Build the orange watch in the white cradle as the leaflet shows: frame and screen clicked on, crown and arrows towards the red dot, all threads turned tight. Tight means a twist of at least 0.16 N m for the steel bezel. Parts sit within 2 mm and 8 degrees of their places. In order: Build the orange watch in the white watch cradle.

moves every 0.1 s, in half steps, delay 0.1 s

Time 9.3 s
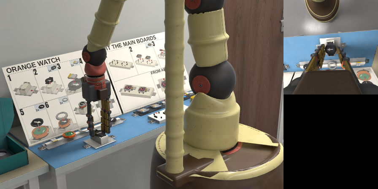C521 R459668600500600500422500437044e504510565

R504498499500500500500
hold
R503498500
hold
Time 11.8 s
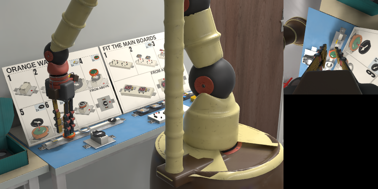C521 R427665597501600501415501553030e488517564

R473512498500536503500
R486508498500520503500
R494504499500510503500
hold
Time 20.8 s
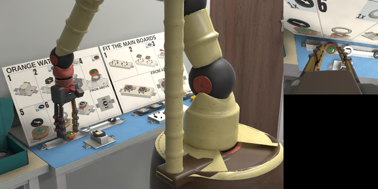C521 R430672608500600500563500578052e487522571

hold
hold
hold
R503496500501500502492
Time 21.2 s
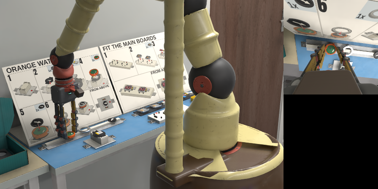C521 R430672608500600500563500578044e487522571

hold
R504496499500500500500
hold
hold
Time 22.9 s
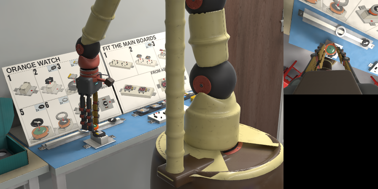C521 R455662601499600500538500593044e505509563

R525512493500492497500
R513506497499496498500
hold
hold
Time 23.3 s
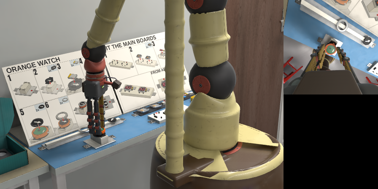C521 R459664600500600500532500595044e506509563

hold
R502500499
R500506500501500502500
R502508499
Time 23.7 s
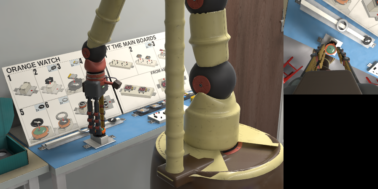C521 R459664600500600500532500595044e507509564

R502506499
R504504499
R503504500
R504504499
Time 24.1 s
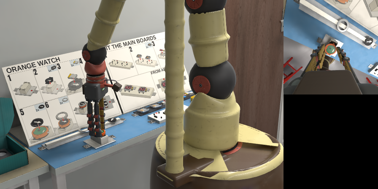C521 R459666600500600500532500595044e506510564

R503508498
R503512498
R503516498
R506518498
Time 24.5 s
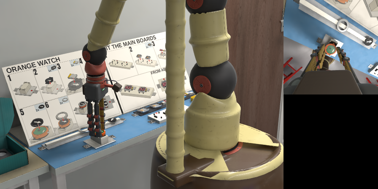C521 R459667600500600501532500595044e505510564

R506520498
hold
hold
R504508499
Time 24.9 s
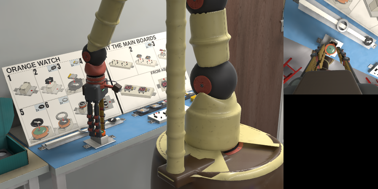C521 R459667600500600502532499595044e505510564

R503500500497500500510
R503498500497500500508e493498508
R503498498e493498508
Re494500505
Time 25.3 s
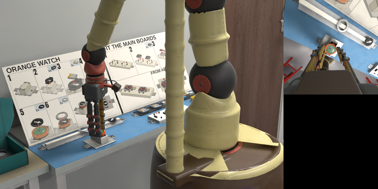C521 R459667600501600500532500595045e505510565

hold
R504496499
R503494500
R503488500
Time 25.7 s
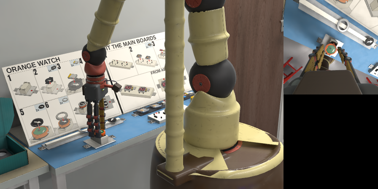C521 R459667600500600500532500595052e505510565

R504480502501500502487
R505474513
R509472531500498500500
R513480556500496500500
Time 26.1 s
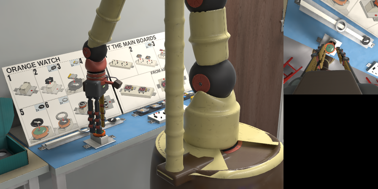C521 R459663602500600501532500595039e507508564

R519492576500496500500
R523502591500494500500
R526508599500494500500
R525514600502494499500
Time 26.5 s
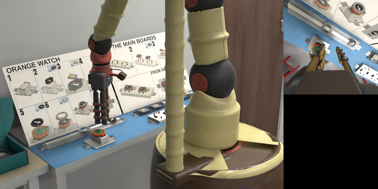C521 R463662618499600499528501596039e508509571

R523518594502494499500
R520520578
R517518560503496500500
R511516537
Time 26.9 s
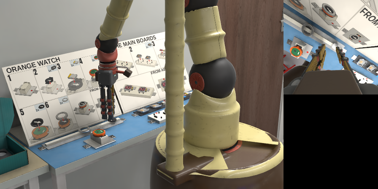C521 R467667636500600499525501597039e508515583

R508512519
R505506506
hold
hold
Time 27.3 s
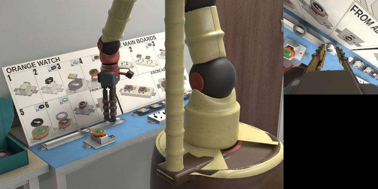C521 R468669640500600500524500597039e508518587

hold
R500502497500498500500
R502508496
R502510496
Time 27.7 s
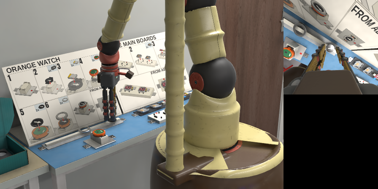C521 R468670640500600500523500597039e507518587

R502508499
R502504499
R503504500
hold
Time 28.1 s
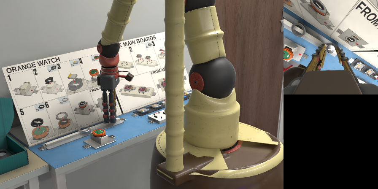C521 R467672640500600500523500597039e506520588

hold
hold
R503498498500500500488
hold
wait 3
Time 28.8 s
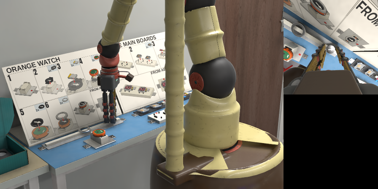C521 R467672640500600500523500597039e506520588

R503498500
hold
hold
hold
hold
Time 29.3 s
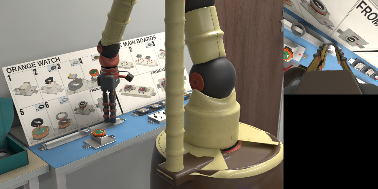C521 R468672640500600500523500597032e506520588

R503490500
R502482499
R501470492500504500500
R500462480500508500500
R492458458500518500500
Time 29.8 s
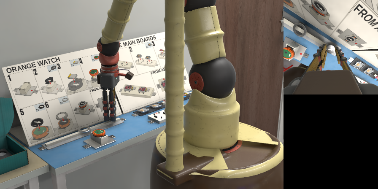C521 R467670639500600500524500597032e507518586

R487460434500528500500
R484468411500538500500
R481478398498544501500
R480488394498546501500
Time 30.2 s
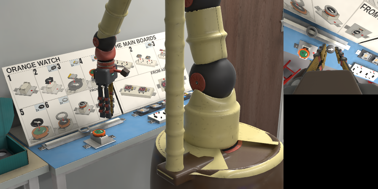C521 R465662627500600501542499591032e509511576

R481496398497546500500
R483504414497540500500
R487508434497530502500
R493510455497520502500
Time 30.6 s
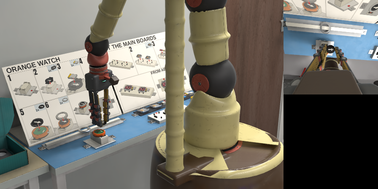C521 R461661607501600501568498573032e508507565

R497510474498512501500
R501506489
hold
hold
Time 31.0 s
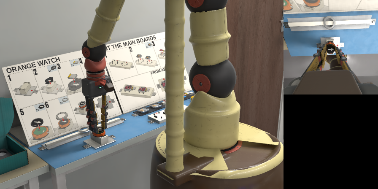C521 R459664600500600501575499566032e507508563

R503500500
R503504500
R503504500
hold
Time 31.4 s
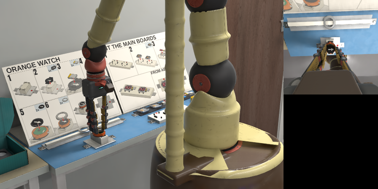C521 R459664600500600500575500566032e506508564

R503500500
R503500500
hold
hold
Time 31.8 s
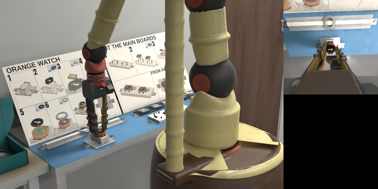C521 R459665600500600500575500566032e506509564

R503498500500500500510
R503498500500500500507
hold
hold
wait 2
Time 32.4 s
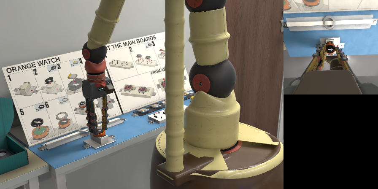C521 R459665601500600500575500566039e506509564

R502494499
R500488497
R500486497500500500481
hold
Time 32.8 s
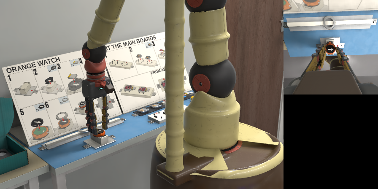C521 R459664600500600500575500566039e506508564

R504496499
hold
hold
hold
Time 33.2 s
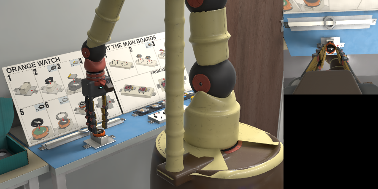C521 R459664600500600500575499566037e506508564

hold
hold
R502498499
R502502499
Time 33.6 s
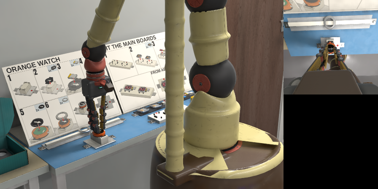C521 R459664600500600500575499566020e506508564

R503504500
R504504499
R504504499
R504508499
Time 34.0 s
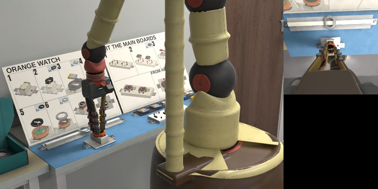C521 R459665600500600500575500566020e506508564

R504512499
R506514498
R506516498
hold
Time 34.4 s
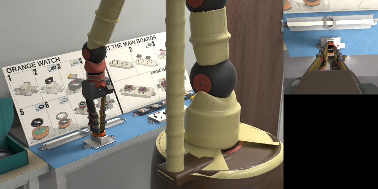C521 R459665600500600500575500566020e505509564

hold
R504506499
R504498499
R504488499
R503480500500500500534
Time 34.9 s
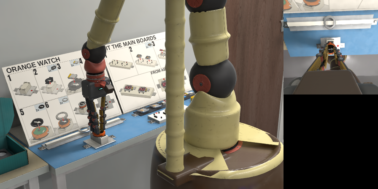C521 R459665600501600500575500566020e505509564

R495472507
R488474517
R472486535
R460500549
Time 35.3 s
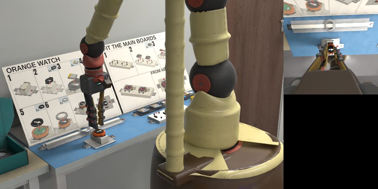C521 R457661603501600500575500566021e507507563

R450514559
R452524558
R461528548
R472524535
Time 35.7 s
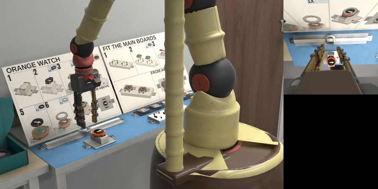C521 R447665615501600499575500566050e499513571

R485518520
R493514511
hold
hold
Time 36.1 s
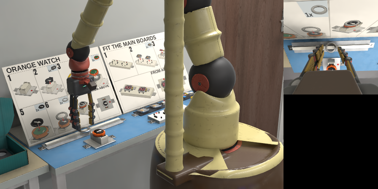C521 R443669619501600500575500566054e495518575

hold
hold
R504502499
R504506499
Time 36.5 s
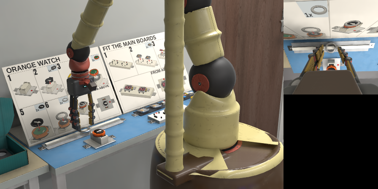C521 R443669619501600500575500566054e495519576

R504510499
R503510500
R502508499
R502504499
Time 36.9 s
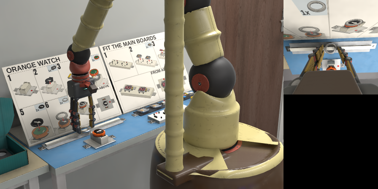C521 R443672619501600500575500566054e494520576

hold
hold
R503498500
R503498500501500502484
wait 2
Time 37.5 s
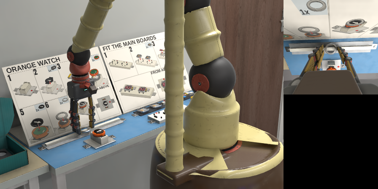C521 R443672619500600500575500566054e494520577

hold
hold
hold
hold
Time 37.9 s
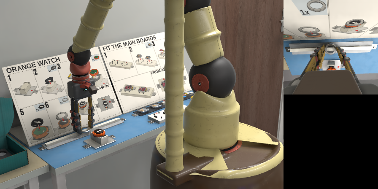C521 R443672619500600500575500566046e494520577

hold
R504500499500500500492
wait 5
R504492499
R504482499500498500500
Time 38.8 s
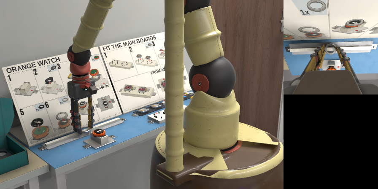C521 R443672619500600501575500566045e494520577

R505468496500490500500
R508458491500478500500
R516456482500458500500
R525462473500436500500
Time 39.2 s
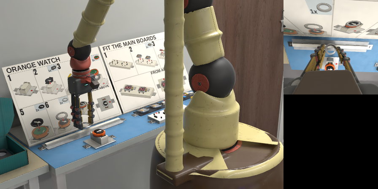C521 R444666617500600501567500574045e496517574

R531470468500418500500
R533478464499406498500
R534486463499402498500
R534492463502402499500
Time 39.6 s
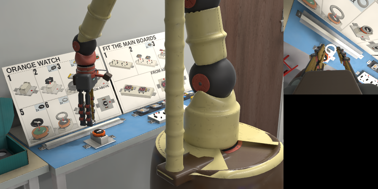C521 R450661611500600500513500599045e502511569

R534496463502404499500
R533498464500408500500
R528502471499422498500
R523506477500438500500
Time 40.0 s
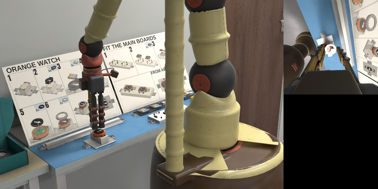C521 R457661603499600500449499586045e506508564

R515508483500458500500
R510508490500476500500
R506504495500488500500
hold
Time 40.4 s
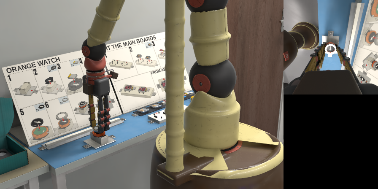C521 R459663600500600500428500569045e507508563

hold
R503500498
R502506499
R502508499
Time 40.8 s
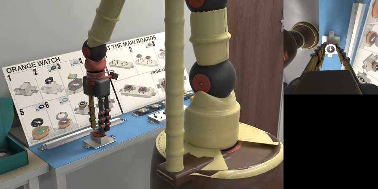C521 R459664600500600500427500568045e507508563

R503504500
R503502500
R504502499
hold
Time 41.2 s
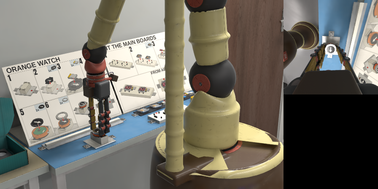C521 R459665600500600500427500568045e506509564

hold
R504500499500526500500
R504500499500554500500
R504500499500584500500
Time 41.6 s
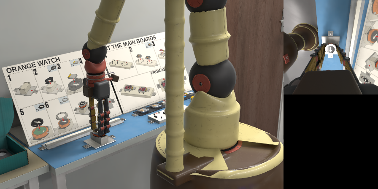C521 R459665600500600500436500576045e506509564

R504500499500604500500
R504500499498616501500
R504500499498618501500
R503500498498618501500
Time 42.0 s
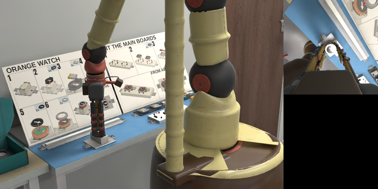C521 R459665600500600500503500600045e506509564

R503500498500618500500
R503500498500618500500
R504500499498618501500
R504500499498618501500
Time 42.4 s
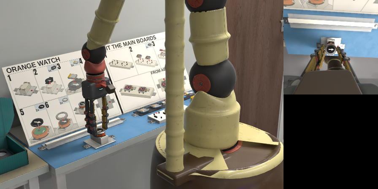C521 R459665600500600501576499564045e506509564

R503500498498618501500
R503500498498618501500
R502500499498618501500
R502500499498618501500
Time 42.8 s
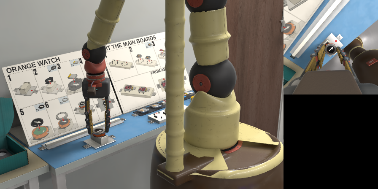C521 R459665600500600500599500486045e506509564

R502500499500618500500
R502500499501618502500
R502500499500618503500
R502500499500618503500
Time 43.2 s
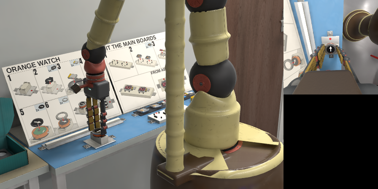C521 R459665600501600500556500417045e505509564

R503500500498614501500
R503500500500596500500
R503500500500574500510
R502500499501542502509
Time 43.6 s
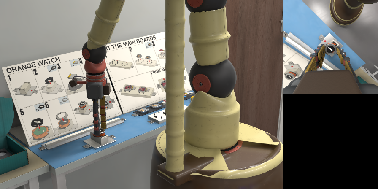C521 R459665600500600500486500401045e506509564

hold
hold
R503498500500500500500
R503496500
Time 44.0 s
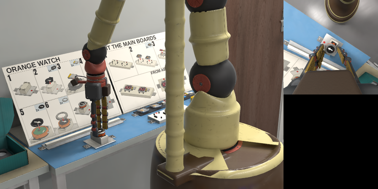C521 R459666600500600500474500403054e506509564

R504496499500496500500
R503496498500476500500
R502496499500448500500
R503498500500418500500
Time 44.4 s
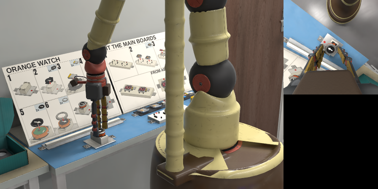C521 R459666600500600500485500401054e506509564

R503498500500396500500
R503498500502386499500
R503496500503384500500
R503496498500384500500
